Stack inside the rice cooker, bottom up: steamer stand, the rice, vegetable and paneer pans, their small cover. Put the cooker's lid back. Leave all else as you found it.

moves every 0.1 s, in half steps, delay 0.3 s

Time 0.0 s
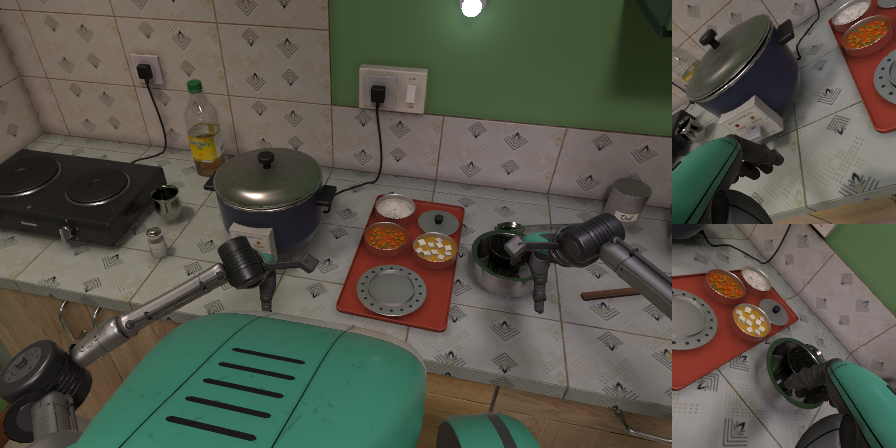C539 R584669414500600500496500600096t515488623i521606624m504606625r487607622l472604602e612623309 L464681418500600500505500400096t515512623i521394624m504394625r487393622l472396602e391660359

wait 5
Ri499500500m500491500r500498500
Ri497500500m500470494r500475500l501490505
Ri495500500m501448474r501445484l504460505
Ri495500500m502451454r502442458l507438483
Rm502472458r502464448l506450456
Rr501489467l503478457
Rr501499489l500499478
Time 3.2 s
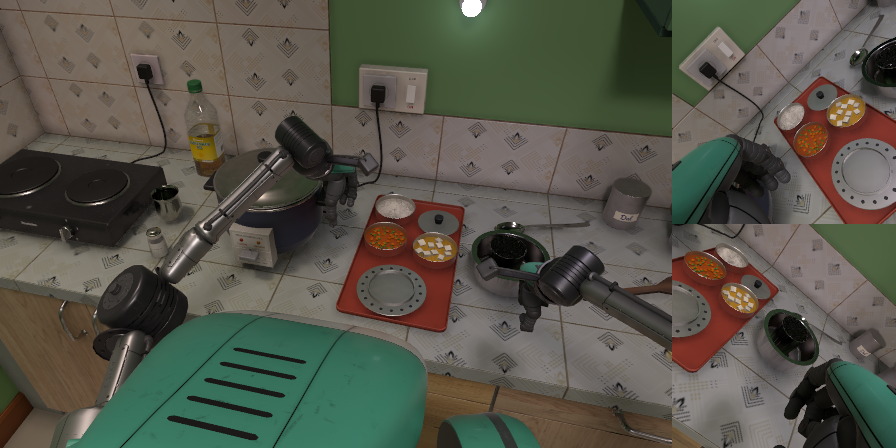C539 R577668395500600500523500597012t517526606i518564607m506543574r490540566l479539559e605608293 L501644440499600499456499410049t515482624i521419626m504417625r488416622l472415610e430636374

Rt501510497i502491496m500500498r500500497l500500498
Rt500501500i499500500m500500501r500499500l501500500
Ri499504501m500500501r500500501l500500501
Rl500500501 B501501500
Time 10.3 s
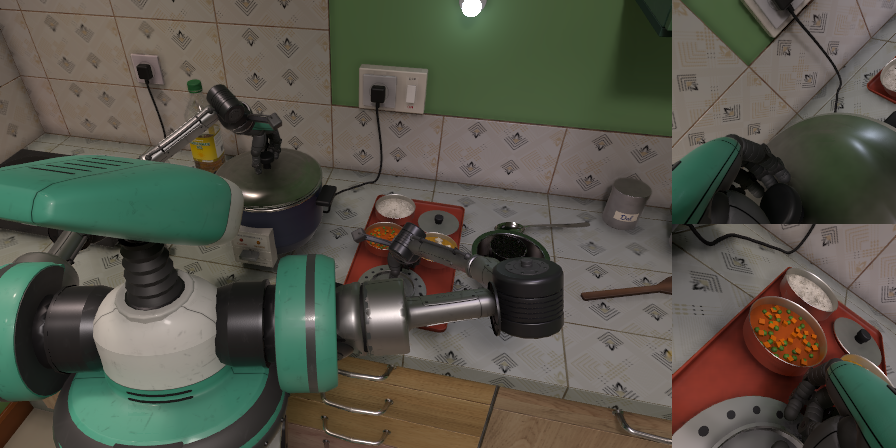C539 R532718469491600500526502596009t518530606i518564607m506543574r490540566l479539560e565636375 L456662511498600503458502409057t515489624i521417626m504417625r488417622l472414610e381646443

Rt500502500i500496501 Lt500496500i500505500m500505500r500505500l500504500
Ri500496501 Lt500496500i500505500m500505500r500505500
Rt500502500i501495500 Lt500496500i500506500m500505500r500505500l500503500
Rt500498500i501495500 Lt500496500i500506500m500505500r500505500l500504500
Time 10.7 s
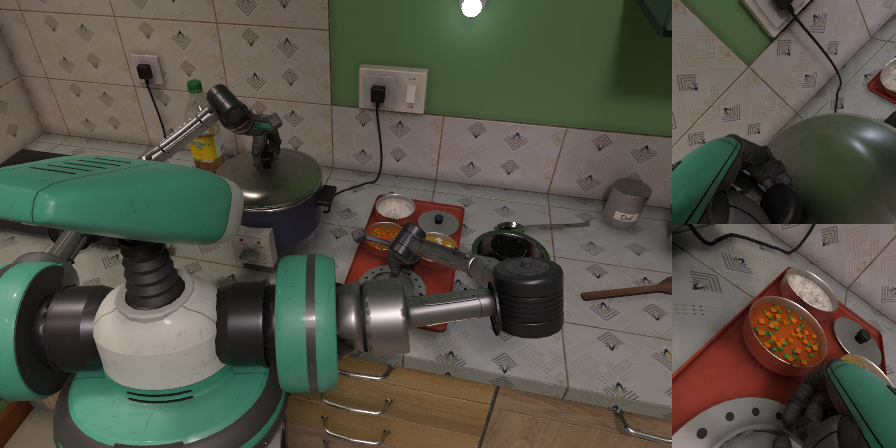C539 R532718469491600500526502596001t517534606i518559608m506543574r490540566l479539560e565636375 L456662511498600503458502409044t515483624i521424626m504424625r488424622l472419610e381646443

Ri500495500 Lt500496500i500506500m500505500r500505500
Rt500503499i500498499r500500499 Lt499496500i500506500m500505500r500505500l500504500
Rt502513494i502492494m500500497r500500497l500500498 Lt499496500i500506500m500505500r500505500l500504500
Rt502520489i503486489l501500497 Lt500496500i500506500m500505500r500505500l500504500
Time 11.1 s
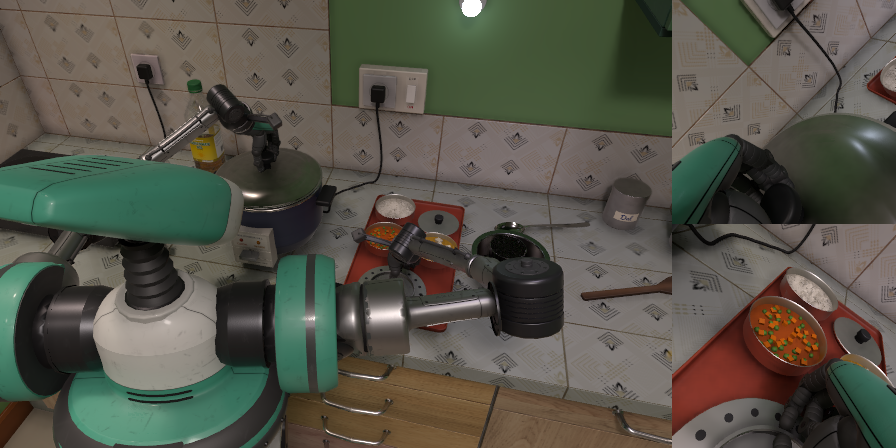C539 R532718469491600500526502596000t517534606i519552607m506543574r490540566l479539560e565636375 L456662511498600503458502409033t516479624i521431626m504431625r488430622l472424610e381646443

Rt502519489i503485489m500500497r500500497 Lt500501500i500501500m500505500r500505500l500505500
Ri504484488m500500497r500500497l501501497 Lt500501500m500505500r500505500l500505500
Rt503519488i504483488m500500497r500500497 Lm500505500r500505500l500506500
Rm500500497r500500497l500500498 Lm500506500r500505500l500506500
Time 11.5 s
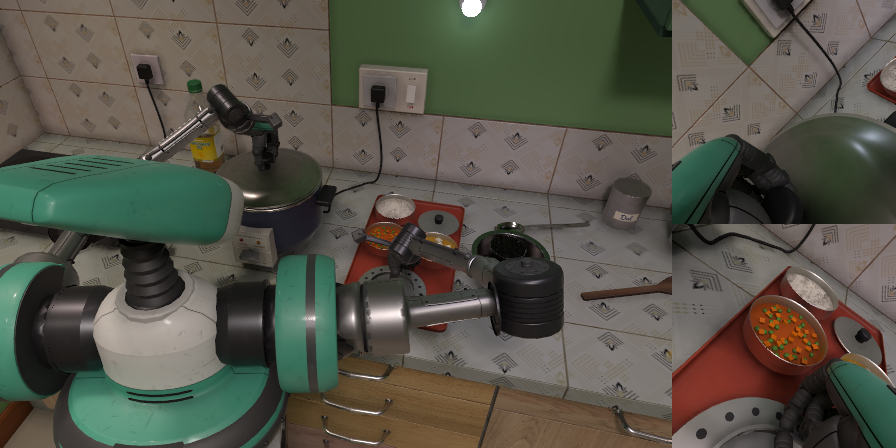C539 R532718469491600500526502596000t518537605i520552606m507543571r490540563l479539557e565636375 L456662511498600503458502409026t515477625i521435626m504437625r488436622l472429610e381646443

Rm500500497r500500497l500500498 Lt500496499i500503499m500501499r500505500l501507500
Lt501489498i500506498m500501498r500503500l501507500
Rm500500497r500501497l500501498 Lt502482496i500509498m500502498
Lt502480495i499511497m500505498
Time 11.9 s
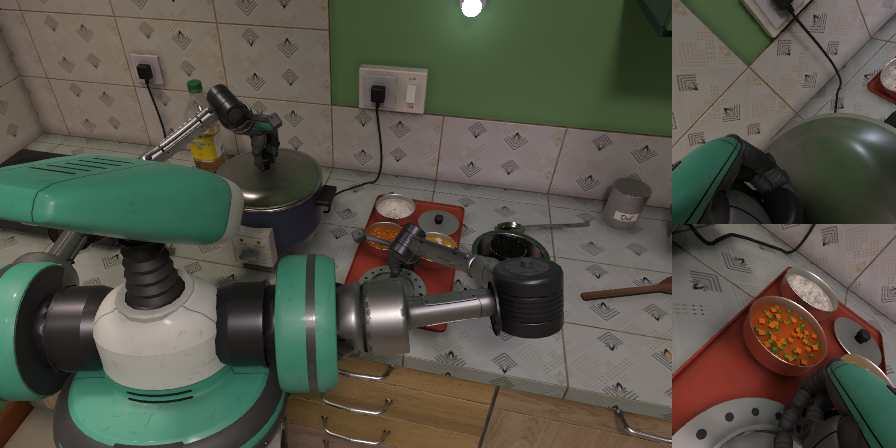C539 R532718469491600500526502597000t518537606i519551607m507543567r491540560l479540554e565636375 L456662511498600503458501409025t515478625i521436626m504441626r488443622l472437610e381646443

hold
Ri504483487m500501498r499501499l500501499 Li499513496m500506498r500501500l500501500
Lt501484496
hold
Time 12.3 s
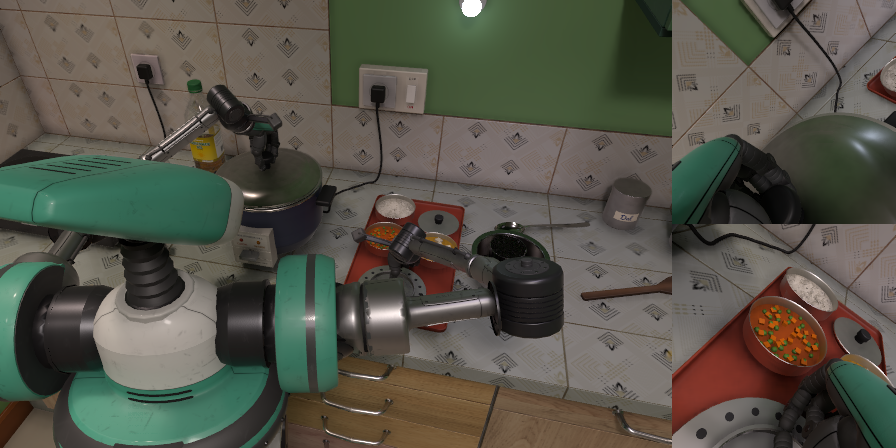C539 R532718469491600500526502597000t518537606i519551607m507543564r491541557l479541552e565636375 L456662511498600503458502409019t515473624i521436625m504441625r488444622l473442610e381646443

Rr500502499 Lm501505498
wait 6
R499498498 L500472500
R499496498 L496448498
R500494500 L477436492
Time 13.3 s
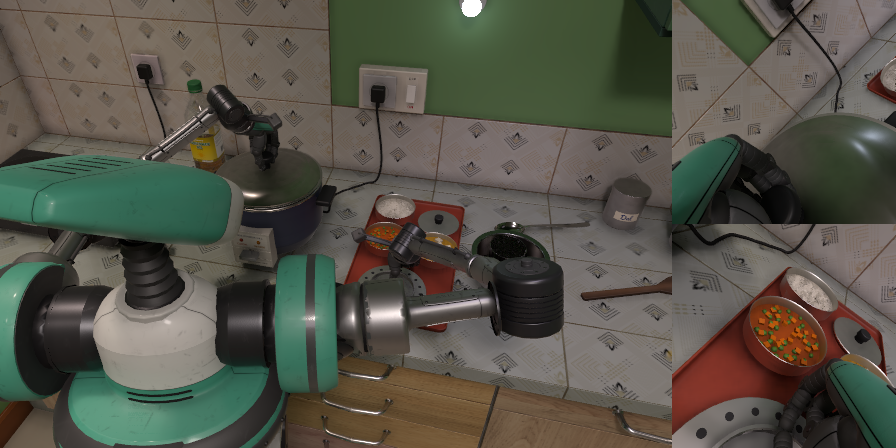C539 R532718469491600500526502596000t518537606i519551607m507544563r490543556l478542551e565636375 L456662511498600503458502409019t515473624i521437625m504442625r488445622l473443610e381646443

R500492500 L450444484
R500488500 L418458478t500485496i500509498m500505498e430494495
R499486498 L399476471e409506489
R499486498 L388488470i500504499m500508497r500502499
